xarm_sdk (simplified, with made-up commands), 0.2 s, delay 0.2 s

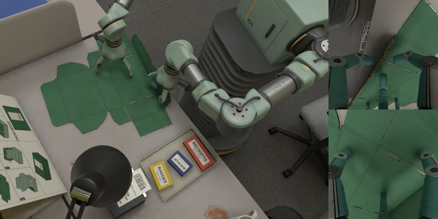R 599 -168 765, 0 0 -100, -100 -5 0, 142, tips 0 -79 147, 69 40 146, -68 40 147. L 472 24 788, 15 0 -99, 45 89 7, 42, tips 0 30 133, 24 -14 133, -26 -15 132. Base. Camera 762 448 1660, -28 -36 -89, -91 39 13
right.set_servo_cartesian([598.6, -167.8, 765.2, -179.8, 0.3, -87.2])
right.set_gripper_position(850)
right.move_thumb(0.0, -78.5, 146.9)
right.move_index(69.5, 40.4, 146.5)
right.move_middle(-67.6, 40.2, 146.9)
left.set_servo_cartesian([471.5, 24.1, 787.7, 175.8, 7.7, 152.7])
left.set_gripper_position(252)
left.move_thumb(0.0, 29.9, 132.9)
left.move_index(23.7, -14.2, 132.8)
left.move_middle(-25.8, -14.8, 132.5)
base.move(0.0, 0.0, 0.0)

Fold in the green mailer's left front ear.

right.set_servo_cartesian([595.2, -170.7, 745.6, -179.7, 0.0, -87.3])
right.set_gripper_position(765)
right.move_thumb(0.0, -72.4, 148.9)
right.move_index(50.5, 31.4, 151.5)
right.move_middle(-50.6, 32.0, 152.0)
left.set_servo_cartesian([508.6, 49.5, 792.1, 178.7, 2.9, 152.9])
left.set_gripper_position(259)
left.move_thumb(0.0, 29.6, 132.1)
left.move_index(25.7, -14.9, 132.4)
left.move_middle(-25.9, -15.2, 133.1)
base.move(-0.1, 0.0, 0.0)
